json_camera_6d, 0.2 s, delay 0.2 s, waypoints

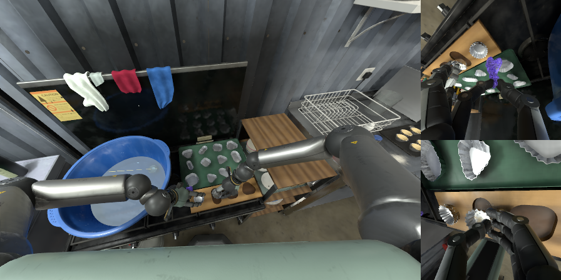R 61 292 772, -39 66 64, 89 11 43, 0, tips 0 -8 144, 23 1 145, 0 7 147, -23 0 144. L -111 242 658, 22 21 95, -89 -36 28, 0, tips 0 17 145, 23 -78 145, 0 0 146, -23 -78 145. Base. Head -2 50. Camera 1521, 0 -64 -77
{"right": {"position": [0.061, 0.292, 0.772], "rotation": [-0.214, -0.746, 0.630, 0.894, 0.111, 0.435], "gripper": 0.000, "thumb": [0.000, -0.008, 0.144], "index": [0.023, 0.001, 0.145], "middle": [0.000, 0.007, 0.147], "ring": [-0.023, 0.000, 0.144]}, "left": {"position": [-0.111, 0.242, 0.658], "rotation": [-0.401, 0.910, -0.105, -0.889, -0.359, 0.285], "gripper": 0.000, "thumb": [0.000, 0.017, 0.145], "index": [0.023, -0.078, 0.145], "middle": [0.000, 0.000, 0.146], "ring": [-0.023, -0.078, 0.145]}, "base": [0.000, 0.000, 0.000], "head": [-0.033, 0.874]}

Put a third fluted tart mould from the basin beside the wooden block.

{"right": {"position": [0.060, 0.295, 0.776], "rotation": [-0.214, -0.748, 0.629, 0.893, 0.111, 0.435], "gripper": 0.000, "thumb": [0.000, -0.009, 0.144], "index": [0.023, 0.002, 0.145], "middle": [0.000, 0.008, 0.147], "ring": [-0.023, 0.001, 0.144]}, "left": {"position": [-0.111, 0.242, 0.658], "rotation": [-0.401, 0.910, -0.104, -0.889, -0.359, 0.285], "gripper": 0.000, "thumb": [0.000, 0.003, 0.140], "index": [0.023, -0.078, 0.145], "middle": [0.000, 0.020, 0.135], "ring": [-0.023, -0.077, 0.145]}, "base": [0.000, 0.000, 0.000], "head": [-0.033, 0.874]}
